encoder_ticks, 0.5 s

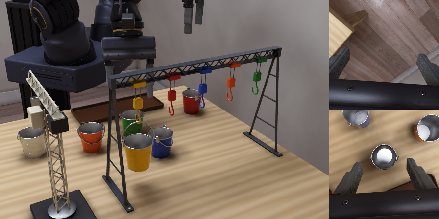R joints 22 13 -3 108 -46 40 -117, 415 -461 92, 18 -30 -94, -86 -52 0, 72. L joints -42 42 -4 80 -14 71 45, 442 -63 157, 0 0 -100, 0 100 0, 110. Torso joints 444. Camera 724 -1144 426, -29 85 -44, 94 33 2
2301,2201,2018,3276,1525,2508,721,72,1573,2529,2003,2958,1892,2857,2555,110,444

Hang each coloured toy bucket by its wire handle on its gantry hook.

2320,2232,2012,3267,1528,2475,713,72,1573,2529,2003,2958,1892,2857,2555,110,444
